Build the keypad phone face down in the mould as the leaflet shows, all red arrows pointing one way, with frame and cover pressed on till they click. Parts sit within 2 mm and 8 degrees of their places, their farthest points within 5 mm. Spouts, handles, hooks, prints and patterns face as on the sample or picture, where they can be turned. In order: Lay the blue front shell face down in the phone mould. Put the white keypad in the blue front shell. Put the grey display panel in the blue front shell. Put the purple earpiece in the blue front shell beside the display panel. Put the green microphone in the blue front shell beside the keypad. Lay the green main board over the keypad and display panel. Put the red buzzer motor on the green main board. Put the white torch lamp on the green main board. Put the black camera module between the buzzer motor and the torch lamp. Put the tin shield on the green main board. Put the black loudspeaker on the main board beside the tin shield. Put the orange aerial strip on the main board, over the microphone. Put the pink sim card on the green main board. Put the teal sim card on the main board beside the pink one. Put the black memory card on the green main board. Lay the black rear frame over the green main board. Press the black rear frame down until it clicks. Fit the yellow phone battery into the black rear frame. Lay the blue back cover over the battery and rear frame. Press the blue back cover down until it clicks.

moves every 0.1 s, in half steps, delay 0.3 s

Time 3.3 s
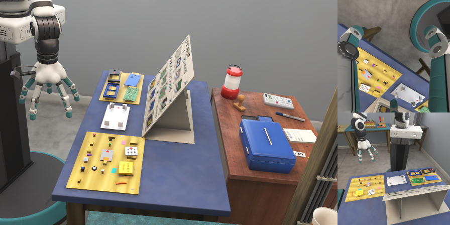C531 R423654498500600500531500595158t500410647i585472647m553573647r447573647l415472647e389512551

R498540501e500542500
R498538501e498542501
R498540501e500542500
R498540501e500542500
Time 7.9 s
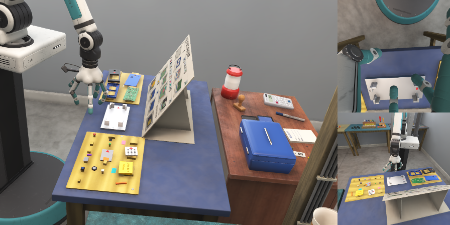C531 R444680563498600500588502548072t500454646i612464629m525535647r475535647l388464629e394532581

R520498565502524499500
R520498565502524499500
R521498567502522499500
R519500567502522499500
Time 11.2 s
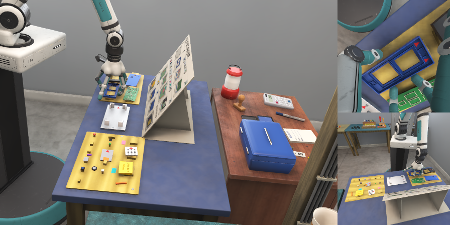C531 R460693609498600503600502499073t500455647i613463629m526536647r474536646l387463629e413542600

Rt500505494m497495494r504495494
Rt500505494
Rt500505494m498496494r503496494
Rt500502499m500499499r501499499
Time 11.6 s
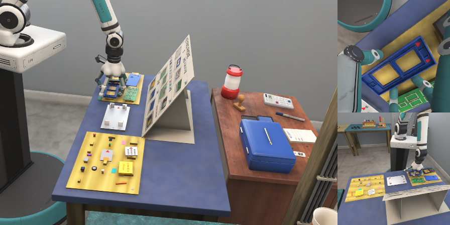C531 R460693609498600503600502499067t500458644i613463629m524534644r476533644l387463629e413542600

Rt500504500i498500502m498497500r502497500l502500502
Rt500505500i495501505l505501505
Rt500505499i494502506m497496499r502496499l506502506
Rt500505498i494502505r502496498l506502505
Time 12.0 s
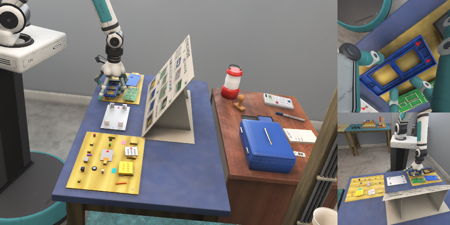C531 R460693609498600503600502499063t500460641i613463629m523532641r477532640l387463629e413542600

Ri495502504l505502504
hold
R499496498
R499482496
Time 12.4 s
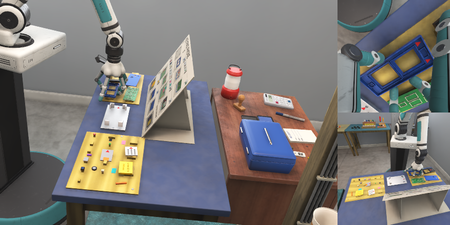C531 R460693609498600503600502499061t500461641i605466636m522531641r478531640l395466636e413542600

R502466487i502499498m499497498l498499498
R507462458
R515468427
R521482406501500502500
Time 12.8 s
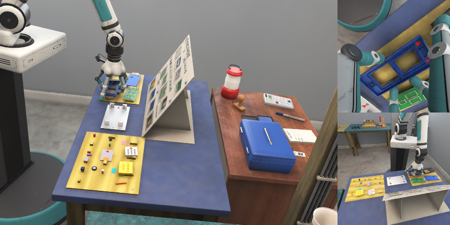C531 R460690608498600503600502499061t500461641i600467640m522531641r478531640l400467640e410540599

R522492399
R522498397
R520498398499500503500
R521498400
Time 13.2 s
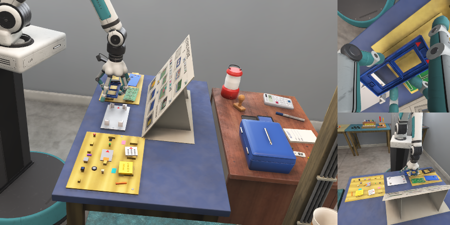C531 R464686593497600504600503499061t500461641i599468641m522531640r478531640l402468641e408538592

R522498404
R519500413500500500500
R515502427
R508508451498500501500
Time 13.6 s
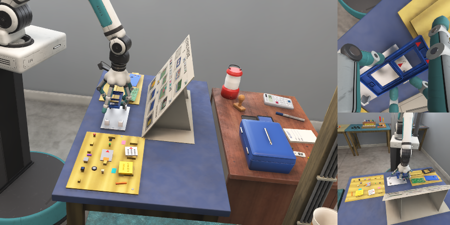C531 R469686571496600504600504500061t500461641i599468641m522531640r478531640l402468641e411541582

R505512471
R502508487
hold
hold
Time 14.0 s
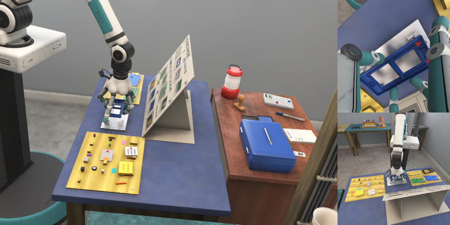C531 R472687557495600504600505500061t500461641i599468641m522531640r478531640l402468641e414544575

hold
hold
R497502499499498498500
R497506499
R498510501499500498500
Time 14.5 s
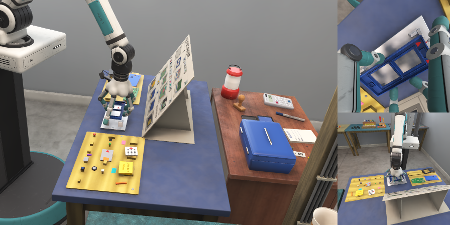C531 R472688556495600504600505500061t500461641i599468641m522531640r478531640l402468641e415545574

R498512501
R497514499
R497516499
R497514499
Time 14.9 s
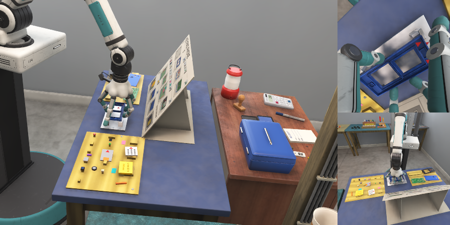C531 R472690556496600503600504500061t500461641i599468641m522531640r478531640l402468641e416546574

R497512499
R497506499
Rt500506498m499497500r500496499
hold
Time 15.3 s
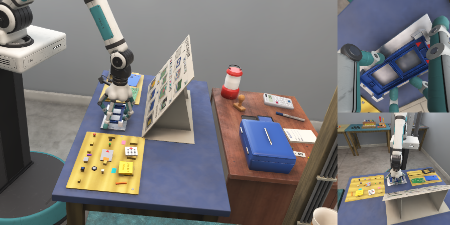C531 R472693556496600503600504500061t500461641i599468641m522531640r478531640l402468641e418548573

hold
R498494501t500503499i502499498m500498499r501498499l498499498
R498490501t500499500i501500500m500500499r501500500l499500500
Rt500499501m500500501r500500501
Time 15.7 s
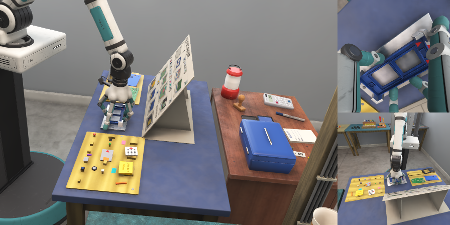C531 R472694556496600503600504500061t500461641i599468641m523532641r477531640l402468641e418548573

Rm501501501r499501501
Rt500499502m501501502r499501502
Rt500499502m501501502r499501502
Rt500496505m502503505r498503505
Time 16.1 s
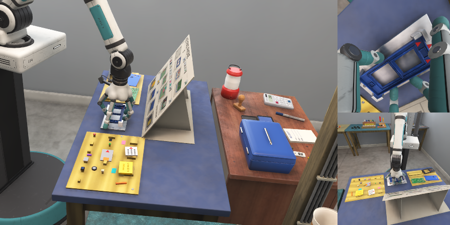C531 R472693557496600503600504500064t500459642i598468641m523533641r477532641l402468641e418548573

R499498498t500497504i506498495m502502504r498502504l493498495
Ri509497493l491497493
R497496499i510497492
R497480497500502500500r498502501l495498495
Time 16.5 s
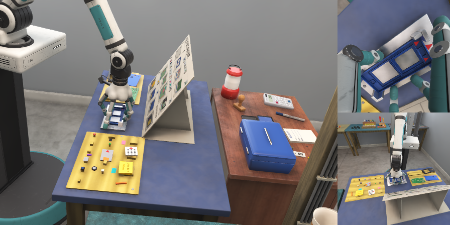C531 R472693557496600503600504500070t500456646i599468640m525535645r475535645l401468640e418548573

R497462491500508500500r499501501
R495456472500526500500t500500499i503499497
R491464455500546500500t500502497i503499497m499499498r501499498l493498493
R491476448499558498500t500506493m497496494r503495493
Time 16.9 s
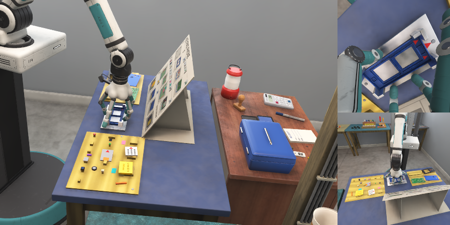C531 R472689556497600503600504498072t500456647i609465632m526536647r474536647l394466636e415545574

R488486453497562499500t500509491m495493491r505493490
R488492458498562501500t500505494m497496494r503496494
R488494460500562500500t500504494m498496494r502497494
R489496462500562500500m498497495r502498495
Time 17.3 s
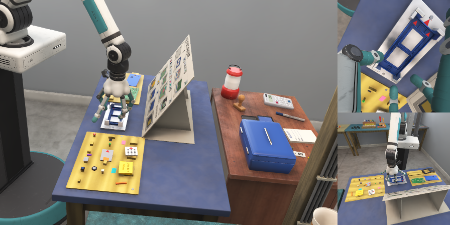C531 R470684546499600503591503459060t500462640i612464630m523531641r478531640l392465634e411543570

R492498465498560501500t500502497
R495500466498560501500t500501502m499499500r501499500l496499496
R497500467498562501500t500506499i496501503m497496498r503495498l498499498
R499498466497562499500t500501499i501500500m500500499r500499500l495498496
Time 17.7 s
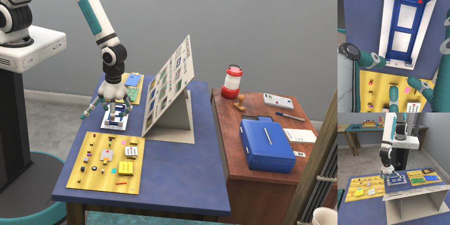C531 R468683538500600503563503423051t500466634i612464629m519527634r481527634l392465633e409543567

R502498468497562499500t500502499i500500501m498498498r502497498l496499496
R504498469500562500500t500498500i502499498m501502501r499502501
R508498468500562500500m501502501l498499498
R514498468498562501500i502499498
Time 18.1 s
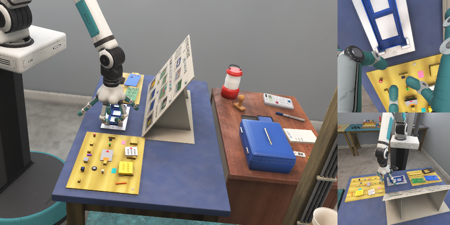C531 R469683531501600502522502402046t500469634i612464630m518525633r482525633l390464631e409544564

R516500467498562501500i502499498r499501500
R519498468500562500500i504499496
R522498467500562500500i501500499
R526498466500562500500i501500499
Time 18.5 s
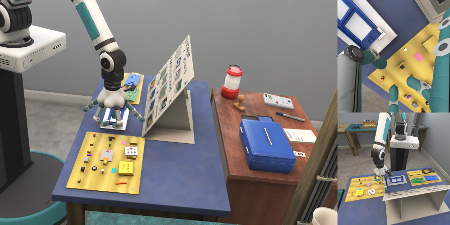C531 R472683524501600501475501403049t500468634i611464630m519527634r481526634l387463629e411547561

R528498465498562501500
R532500464498562501500
R536502462501562502500
R539502459500562500500
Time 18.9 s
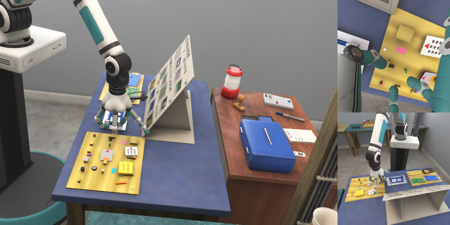C531 R477683516501600500434501425049t500468634i613463629m519527634r481526634l387463629e414551557

R538506457500560500500
R536512458500552500500
R532520459500544500500
R522524471498530501500
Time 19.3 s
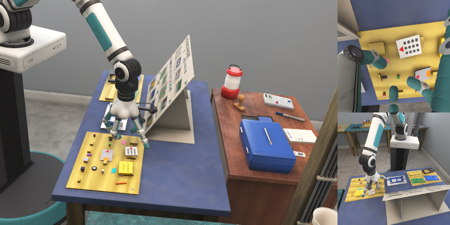C531 R486684507500600500408500462049t500468634i613463629m519527634r481526634l387463629e419559553

R509526484500516500500
R504514494499506498500
R499504498
hold
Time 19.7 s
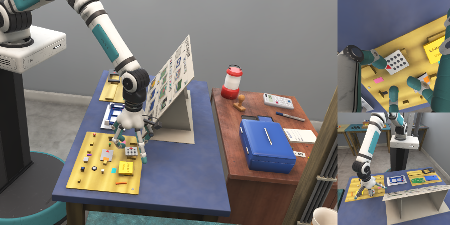C531 R491689501499600500401499484049t500468634i613463629m519527634r481526634l387463629e423566549

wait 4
R499498503
hold
hold
hold
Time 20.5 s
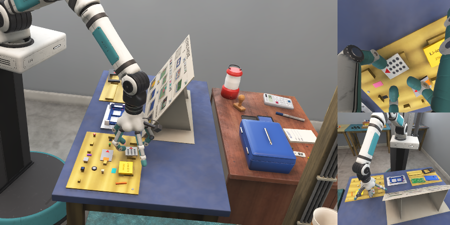C531 R491690501500600500401500485049t500468634i613463629m519527634r481526634l387463629e424567548

R496510501
R496522501
R496524501
R498520501
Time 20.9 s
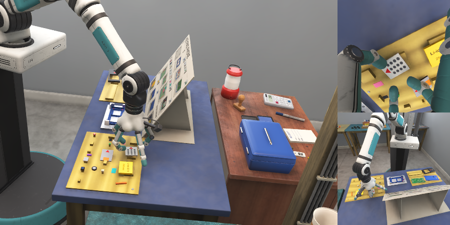C531 R491691501500600500401500485049t500468634i613463629m519527634r481526634l387463629e424568548

hold
R498502501
Rt500501498m499499499r501499499
Rt500504498m497496499r503496499
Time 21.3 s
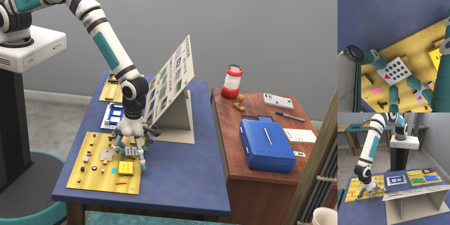C531 R491695501500600500401500485049t500468634i613463629m519527634r481526634l387463629e425570547

Rt500504499
Rr503496500
Rt500498500m500499499r501499499
Rt500499499i497501503m500498498r500498498l503501503
Rt500500499i494502505m499498499l504502504
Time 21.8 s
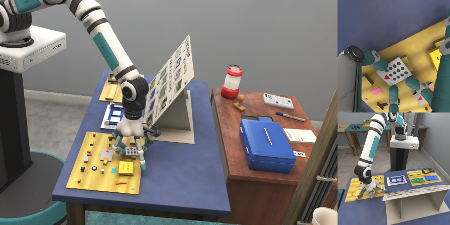C531 R491695501500600500401500485043t500470633i613463629m517524633r483524633l387463629e425570547

Rt500502499r500499500
Rt500502499i495501504
Ri496501503
Rm500498499l501500501
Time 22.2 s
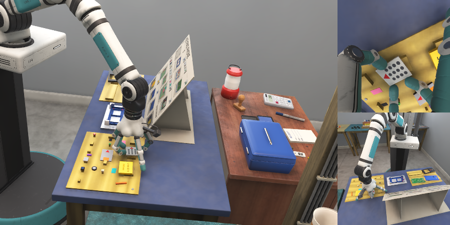C531 R491695501500600500401500485043t500468633i610464631m517523632r483523632l389464631e425570547

R498494501
R497480503
R492464513500502500500
R480462545500504500500
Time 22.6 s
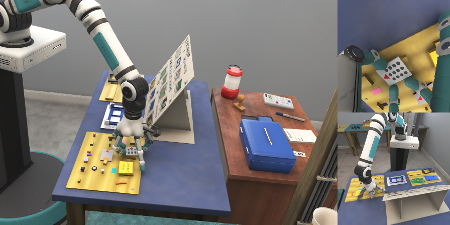C531 R491695501500600500401500485043t500469633i605466636m516523633r483523633l391465633e425570547

R468470574500504500500
R462482593500506500500
R458492599501508502500
R457498602501510502500
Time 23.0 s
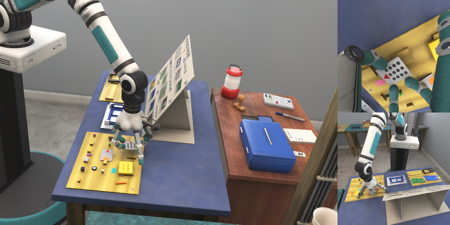C531 R488689507500600500401500487043t500469633i604466636m517523633r483523633l392465634e421561553

R457500602502510499500
R458500599502510499500
R459500595501510502500
R464506584501506502500
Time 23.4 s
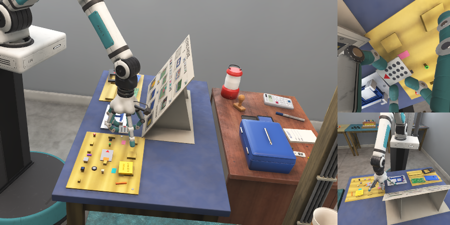C531 R480688529500600500400500493043t500469633i604466636m517523633r483523633l392465634e417550563

R469514570502504499500
R480522545
R487524524
R494516508
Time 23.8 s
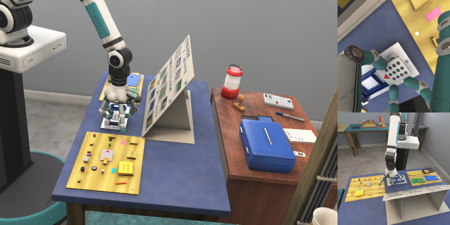C531 R472689548500600500400500499043t500469633i604466636m517523633r483523633l392465634e414545572

hold
hold
hold
hold
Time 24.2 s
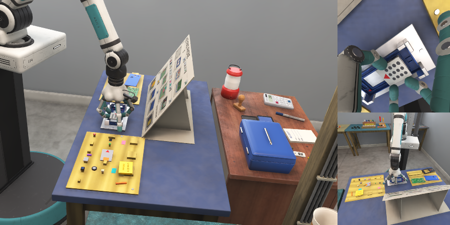C531 R470693553500600500400500500043t500469633i604466636m517523633r483523633l392465634e416546572

hold
R497498497
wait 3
R500504500501502502500
R497508499
